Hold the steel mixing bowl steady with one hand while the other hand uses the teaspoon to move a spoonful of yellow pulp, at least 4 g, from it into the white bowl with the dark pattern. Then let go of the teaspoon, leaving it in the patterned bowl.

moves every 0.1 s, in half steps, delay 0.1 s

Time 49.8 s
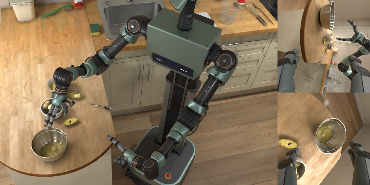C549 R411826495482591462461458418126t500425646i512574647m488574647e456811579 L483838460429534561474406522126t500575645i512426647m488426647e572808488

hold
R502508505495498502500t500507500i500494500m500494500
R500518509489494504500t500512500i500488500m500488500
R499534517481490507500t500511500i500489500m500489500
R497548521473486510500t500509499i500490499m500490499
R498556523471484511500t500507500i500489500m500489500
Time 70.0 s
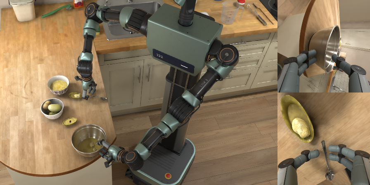C549 R439870571503600499538499592020t500481629i512518631m488518631e449770639 L466850469431547555463412529039t500529646i512473647m488473647e560792488

R501502503500500500500 Lt500495500i500506500m500506500
Lt500495500i500506500m500502500
Lt500495500i500506500m500500499
Lt500495500i500500499
Lt500495500m500499500
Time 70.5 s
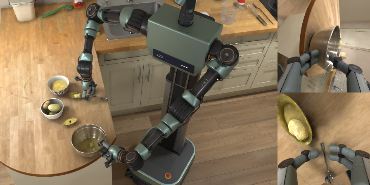C549 R439871572504600498538500592020t500481629i512518631m488518631e450771639 L466850469431547555463412529025t500521646i512479647m488478647e560792488

Lt500495500
L503496504t500495500
L505494504t500495500i500500501
Lt500495500i500499500
Lt500495500
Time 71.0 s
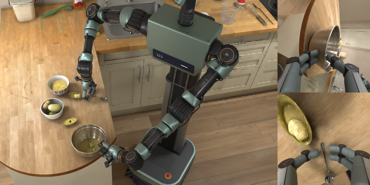C549 R439871572504600498538500592020t500481629i512518631m488518631e450771639 L466850469431547555463412529019t500514646i512477647m488477647e561793488

Lt500495500
L504498502t500495500
Lt500499499i500501500m500502500
Lt500497498i500504499m500505499
Lt500496497
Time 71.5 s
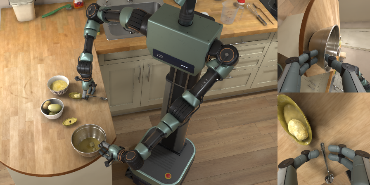C549 R439871572503600498538500592020t500481629i512518631m488518631e450771639 L466849469431547555463412529015t500508646i512477646m488476647e561793489

Lt500495498i500504499m500505499
hold
hold
hold
hold
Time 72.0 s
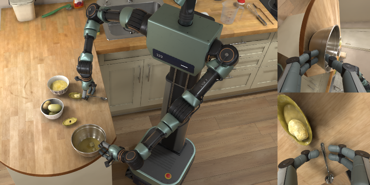C549 R439871572503600498538500592020t500481629i512518631m488518631e450771639 L466850469431547554463412529013t500509645i512479646m488478647e561793489

hold
R503500504500502500500
R502502505
R501502503499502502500
R502502501
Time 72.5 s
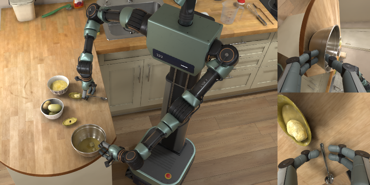C549 R439872572504600498539500592020t500481629i512518631m488518631e450772640 L466850469431547554463412529013t500509645i512479646m488478647e561793489

R504504502
R502498501 L504498502500500500500
R502496501
hold
L504496502
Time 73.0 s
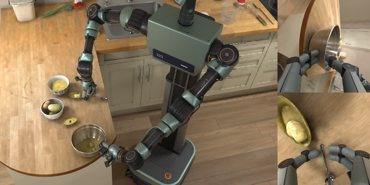C549 R439872572503600498540501592020t500481629i512518630m488518631e451772640 L466850469431548554463412529013t500509645i512479646m488478647e560793488

hold
hold
Ri500500501
Rt500505501i500495501m500495500
R504498502t500505500
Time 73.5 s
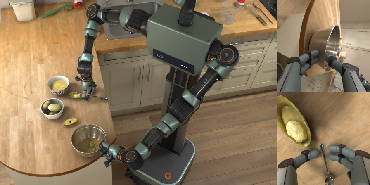C549 R439872572503600498540501592020t500481629i512518630m488518631e451772640 L466850469431548554462412529013t500509645i512479646m488478647e561793489

Ri500495500m500495500
Rt500504500i500495500m500495500
Rt500503500i500495500m500495500
Rt500503500i500495500m500495500
Rt500504500i500495500m500495500
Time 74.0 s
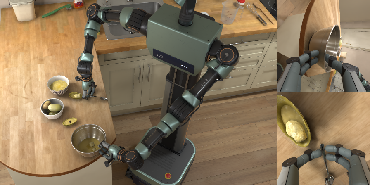C549 R439872572503600498540501592006t500488630i512511630m488511631e451772640 L466850469431548554463412529013t500509645i512479646m488478647e561793489

Rt500499499i500495500m500500499
Rt500500499i500500499m500499499
Rt500502498i500499499m500497498
Rt500504498
hold
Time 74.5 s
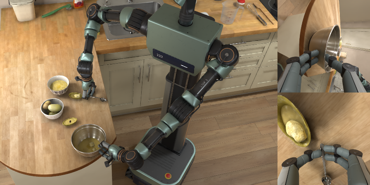C549 R439872572503600498540501592003t500488629i512508630m488509630e451772640 L466850469431548554463412529013t500509645i512479646m488478647e561793489

Ri500498499
hold
hold
R504496502
R504492500
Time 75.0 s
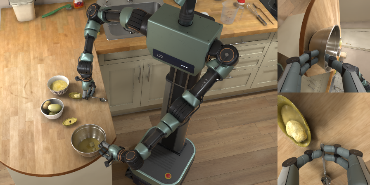C549 R439872572503600498540501592003t500488630i512508630m488508630e451772640 L466850469431548554463412529013t500509645i512479646m488478647e561793489

R508482493
R510474487500502500500
R513468477501506498500
R516466470503510495500m500497499
R514468467502520492500
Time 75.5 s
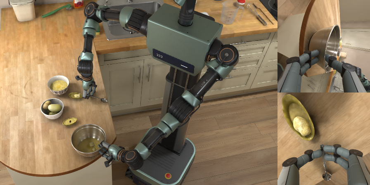C549 R440868569503600498541500591003t500488630i512508630m488508630e448769638 L466850469431548554463412529013t500509645i512479646m488478647e561793489

R512470466503528488500
R513470464502532486500
R511470463503534484500
R508470464505534485500
R511470463506534483500
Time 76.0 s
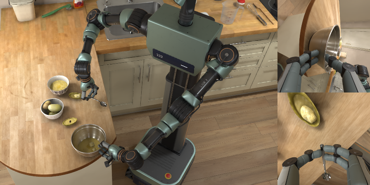C549 R443860559514599499562492578002t500488630i512508630m488508631e451780635 L466850469431548554462412529013t500509645i512479646m488478647e561793489

R511470463504534482500
R508472464506532483500
R509470462506534483500
R511470463506534483500
R511472463506532483500
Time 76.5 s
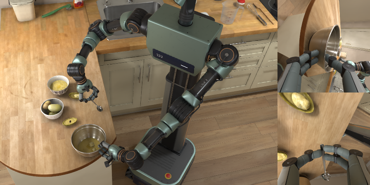C549 R446853549530595497581476554002t500488630i512508630m488508631e453791626 L466850469431548554462412529013t500509645i512479646m488478647e561793489

R509472462507532481500
R509474462509532482500
R509474462509532482500
R512474461509532482500
R512474461511532481500
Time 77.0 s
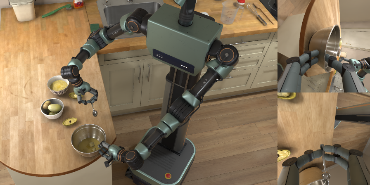C549 R448846539544589493587459526002t500488630i512508630m488508631e454799616 L466850469431548554462412529013t500509645i512479646m488478647e561793489

R512476461511532481500
R510476460511532481500
R510478460510530483500
R510478460511530481500 Li500501500
R510478460513532482500
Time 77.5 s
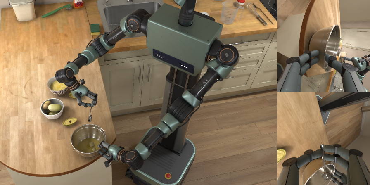C549 R450840528556582487582443496002t500488630i512508630m488508631e455804605 L466850469431548554462412529013t500509645i512479646m488478647e561793489

R510478460513532482500
R510478460513530482500
R510480460514528480500
R509480458516530481500
R511480459516530481500
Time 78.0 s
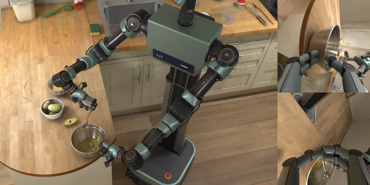C549 R452834517565573479565432467002t500488630i512508630m488508631e456806595 L466850469431548554463412529013t500509645i512479646m488478647e561793489

R511480459516528481500
R511478459517526482500
R509478458518526480500
R509478458520526481500
R509478458520526481500
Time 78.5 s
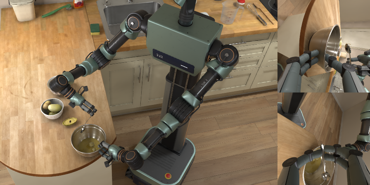C549 R454829505572564473541430441002t500488630i512508630m488507631e458807584 L466850469431548554463412529013t500509645i512479646m488478647e561793489

R512478457520526481500
R512480457521524479500
R512478457521522479500
R510478456523522480500
R509480458523522480500
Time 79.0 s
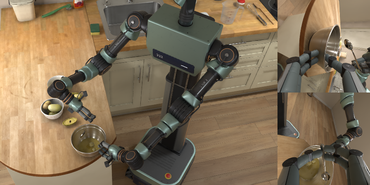C549 R456824493577556468512438422002t500488630i512508630m488507631e459807574 L466850469431548554463412529013t500509645i512479646m488478647e561793489

R511480459524522478500
R511482459524520478500
R511484459524518478500i500499500m500497498
R511488459524520478500
R509490462523518480500
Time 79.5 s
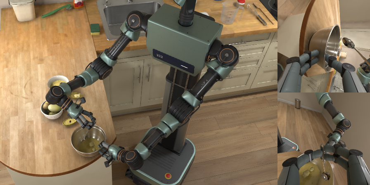C549 R458819481581547465486458410002t500488630i512508630m488507631e461804563 L466850469431548554463412529013t500509645i512479646m488478647e561793489

R508492469520516481500
R508496477516512485500
R506498487511508492500
R503496495504504495500
R503496499
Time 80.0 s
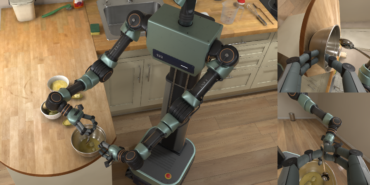C549 R460818473583541462469477408002t500488630i512508630m488507630e462802557 L466850469431548554463412529013t500509645i512479646m488478647e561793489

R502498501500500500500
R504498502
hold
hold
hold
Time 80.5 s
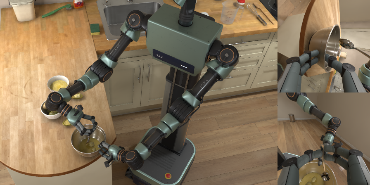C549 R460818473583540462468478408002t500488630i512508630m488507630e462801557 L466850469431548554463412529013t500509645i512479646m488478647e561793489

R503510504498498504500
R505524509497494505500
R507540514498488510500
R506552516496486514500
R508556517495484515500
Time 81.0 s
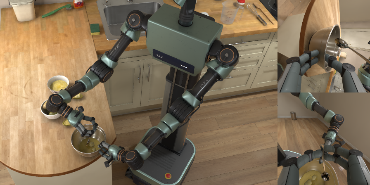C549 R460823474583543465473475407002t500488630i512508630m488507630e462802557 L466850469431548554463412529013t500509645i512479646m488478647e561793489

R508558517495484515500
R505552513495488511500
R503546508497492507500
R499538502501496503500
R495530496503498499500
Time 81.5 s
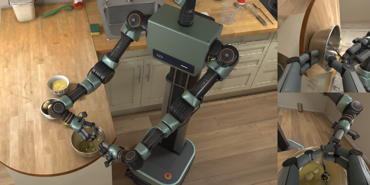C549 R461838478582550473487469406002t500488630i512508630m488507630e464802555 L466850469431548554463412529013t500509645i512479646m488478647e561793489

R496524494502502496500
R496522494501508498500
R497516496501516503500
R498506499499524506500
R500502500497528507500
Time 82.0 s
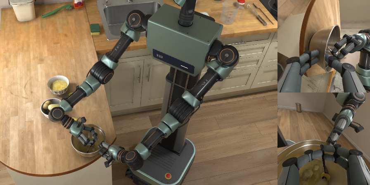C549 R459846476581549469482471406002t500488630i512508630m488507630e463800553 L466850469431548554463412529013t500508645i512479646m488478647e561793489

R501500498497530505500
R500498496498532504500
R496498494498534504500
R496498494499532502500
R496500494501532503500
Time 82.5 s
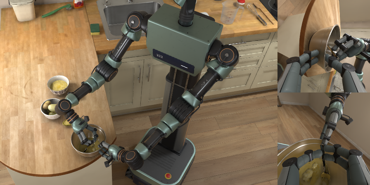C549 R458846474567552448459468415002t500488630i512508630m488507630e468811567 L466850469431548554463412529013t500509645i512479646m488478647e561793489

R496500494501532503500
R496500494501532503500
R496498494504530502500
R494500495504532502500
R494498495504532502500
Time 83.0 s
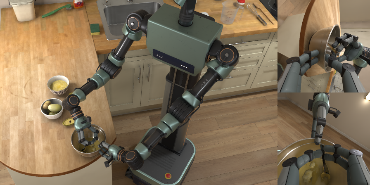C549 R455847472549555432436468430002t500488630i512508630m488507630e473816577 L466850469431548554463412529013t500509645i512479646m488478647e561793489

R495498496504532502500
R495498496504530502500
R493500497502532501500
R492498498499532502500 Lm500505498
R491498500499532502500
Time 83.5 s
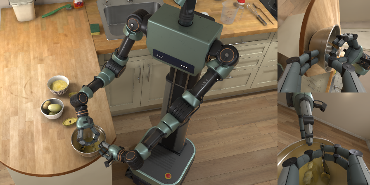C549 R452847470526557422419470450002t500488630i512508630m488507630e479819583 L466850469431548554463412529013t500509645i512479646m488478647e561793489

R491498500500530500500
R493498501500530500500
R493498501500532500500
R493498501500532500500
R490496502503532499500
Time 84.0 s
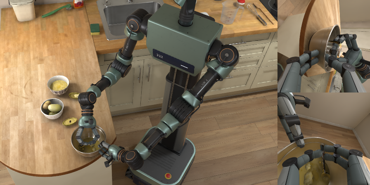C549 R449847470503557418408470475002t500488630i512508630m488507630e487822587 L466850469431548554463412529012t500509645i512479646m488479646e561793489

R489498504504530497500
R491500505507528494500
R496502505512522493500
R505504503518510491500
R513508502522496491500
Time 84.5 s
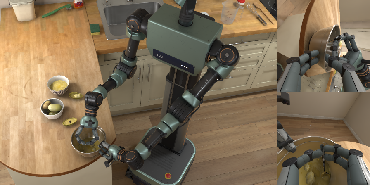C549 R445848471485562423403474498002t500488630i512508630m488507630e494824584 L466850469431548554463412529012t500509645i512479646m488479646e560793489

R515510501526488492500
R514510498526482492500
R514510498524480491500
R514508498523480493500
R512508499524482496500 Li500502500m500503500
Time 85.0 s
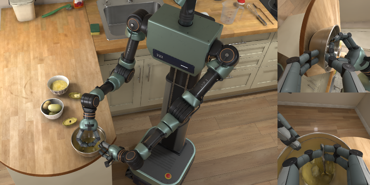C549 R449851471497578438403484484002t500488630i512508630m488507630e490821575 L466850469431548554463412529012t500509645i512479646m488479646e560793489

R512506499528484498500
R512506499528488502500
R513506500528490507500
R514500502528490507500
R514494502528488502500i500500501m500496497
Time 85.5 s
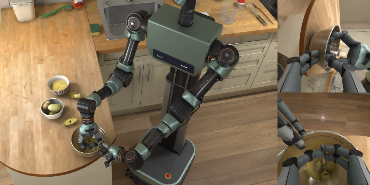C549 R452854471505591458406490468002t500488630i512508630m488507630e489818562 L466850469431548554462412529012t500509645i512479646m488479646e561793489

R514486504528484493500
R511478505526482488500
R509470504519484487500
R507464503516488490500
R500460500512500497500
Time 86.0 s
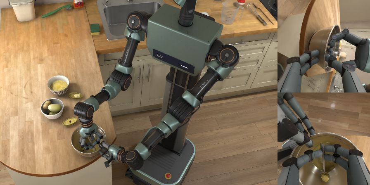C549 R455851472514597481411504454002t500488630i512508631m488507630e486811550 L466850469431548554463412529012t500509645i512479646m488479646e561793489

R494460495511512505500
R486462491512522512500
R481466489512526517500
R483472490511524514500
R488480492508518511500
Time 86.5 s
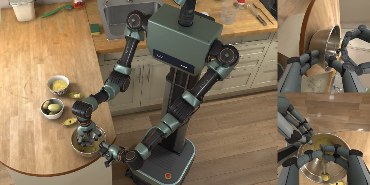C549 R452841471507599491406504465002t500488630i512508631m488507630e485805543 L466850469431548554462412529012t500509645i512479646m488479646e561793489

R494488495504510506500
R498494499
hold
hold
hold
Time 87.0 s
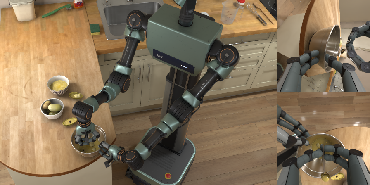C549 R450839469502600494404500473002t500488630i512508631m488507630e486803540 L466850469431548554463412529012t500509645i512479646m488479646e561793489

hold
hold
hold
hold
hold
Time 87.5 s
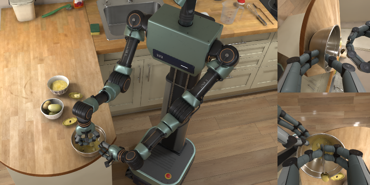C549 R450839469502600494404500473002t500488630i512508631m488507630e486803540 L466850469431548554463412529012t500509645i512479646m488479646e561793489

Ri500498500m500497498
hold
hold
hold
hold
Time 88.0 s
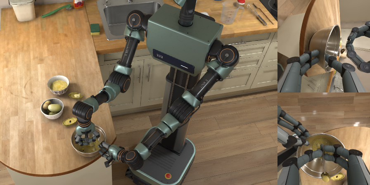C549 R450839469502600494404500473002t500488630i512508631m488507630e486803540 L466850469431548554463412529012t500509645i512479646m488479646e561793489

hold
hold
hold
hold
hold
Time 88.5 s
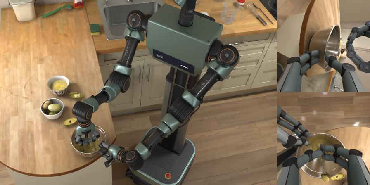C549 R450839469502600494404500473002t500488630i512508631m488507630e486803540 L466850469431548554463412529012t500509645i512479646m488479646e561793489

hold
hold
R506494501496494498500
R512492499493486497500
R514490498487476494500
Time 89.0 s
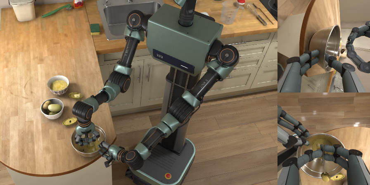C549 R450838469503600493404501472002t500488630i512508631m488507630e486803540 L466850469431548554463412529012t500509645i512479646m488479646e561793489

R518488495484470492500
R520486494483466490500
R520486494483466490500
R519486493483466490500
R520488496483466490500
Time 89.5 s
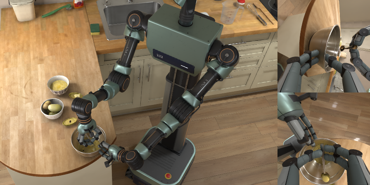C549 R455836467514597481415502447002t500488630i512508631m488507630e484805543 L466850469431548554463412529012t500509645i512479646m488479646e561793489

R517488501481468489500
R517488506479470488500
R515490509478470490500
R515492511478470490500
R513492510477470487500
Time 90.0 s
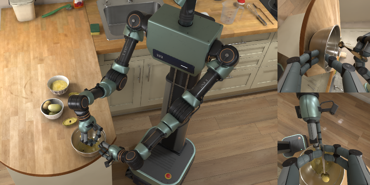C549 R459833467530591471435497424002t500488630i512508631m488507630e481807548 L466850469431548554463412529012t500509645i512479646m488479646e561793489

R513492510478470485500
R512496512478470485500
R509500513481472484500
R508506515482472483500
R506508516483470481500
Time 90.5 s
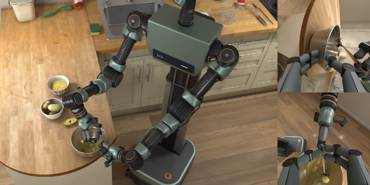C549 R462832470550579465457488411002t500488630i512508631m488507630e475809555 L466850469431548554463412529012t500509645i512479646m488479646e561793489

R504510515483470479500
R501512512484474477500
R497520512486476473500
R494526508489478473500
R491526505491484476500
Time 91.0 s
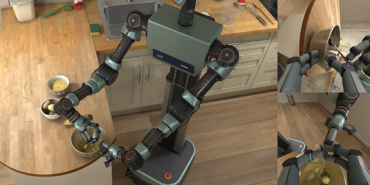C549 R463836473573561470477480405002t500488630i512508631m488507630e468805555 L466850469431548554462412529012t500509645i512479646m488479646e561793489

R490526502494488480500i500498499m500498499
R489528504495494487500 Li500503499m500502500
R491530505496500494500
R492528507496506505500
R496516509496512514500
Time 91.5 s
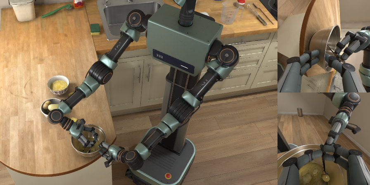C549 R460843473585546474482478404002t500488630i512507630m488507630e462794546 L466850469431548554462412529012t500509645i512480646m488479646e561793489

R501510512494516517500
R504508511493522519500
R503508508495528520500
R501506503497534516500
R499502497498536510500
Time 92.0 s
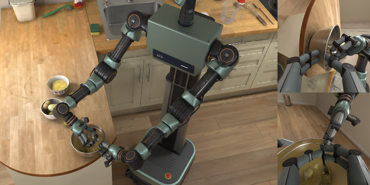C549 R459847475571556458470470409002t500488630i512507630m488507630e467808562 L466850469431548554463412529012t500509645i512480646m488479646e561793489

R497500492499538506500
R496500489500540504500
R496500489503540504500
R496500489503538504500
R495502487506538505500
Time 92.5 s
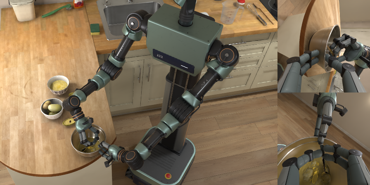C549 R457848472549561437443467425002t500488630i512507630m488507630e474816575 L466850469431548554462412529012t500509645i512480646m488479646e561793489

R495504487511536505500
R493504488517534501500
R488506492522530499500
R489504499526522497500
R494502508527510490500
